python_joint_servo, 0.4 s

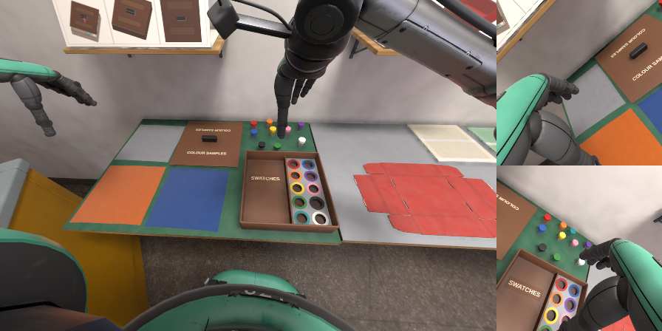R joints 93 29 -67 119 60 -106 79, 431 -13 351, 0 0 -100, 100 0 0, 96, tips 15 -12 123, 21 106 124, 4 106 125, -13 107 122, -28 104 102. L joints 1 61 44 117 70 -99 5, 391 469 337, 0 0 -100, -100 0 0, 96, tips 15 12 123, 21 -106 124, 4 -106 125, -13 -107 122, -28 -104 102. Torso joints 272. Base. Head 8 46. Camera 120 13 560, 62 10 -78, 14 -99 -1
right.servo_j([1.623, 0.505, -1.176, 2.084, 1.053, -1.858, 1.385])
right.gripper.move(0.096)
right.move_thumb(0.015, -0.012, 0.123)
right.move_index(0.021, 0.106, 0.124)
right.move_middle(0.004, 0.106, 0.125)
right.move_ring(-0.013, 0.107, 0.122)
right.move_little(-0.028, 0.104, 0.102)
left.servo_j([0.020, 1.060, 0.768, 2.040, 1.226, -1.722, 0.094])
left.gripper.move(0.096)
left.move_thumb(0.015, 0.012, 0.123)
left.move_index(0.021, -0.106, 0.124)
left.move_middle(0.004, -0.106, 0.125)
left.move_ring(-0.013, -0.107, 0.122)
left.move_little(-0.028, -0.104, 0.102)
torso.move(0.272)
base.move(0.000, 0.000, 0.000)
head.move(0.140, 0.803)

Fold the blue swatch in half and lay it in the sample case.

right.servo_j([1.620, 0.518, -1.172, 2.092, 1.054, -1.853, 1.381])
left.servo_j([0.023, 1.066, 0.762, 2.049, 1.226, -1.723, 0.105])
base.move(-0.005, 0.037, 0.028)
head.move(0.141, 0.803)
